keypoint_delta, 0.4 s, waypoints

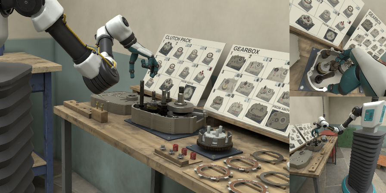R 1 329 1764, 2 100 0, 95 -2 31, 67, tips 14 5 125, 24 88 126, 6 87 125, -10 40 62, -21 39 56. Base. Camera 534, 1 23 97, 100 -3 0

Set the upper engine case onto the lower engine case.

R503510540487498506501502486t500498500i500502500m500503500r500500503l500500502 B500501500
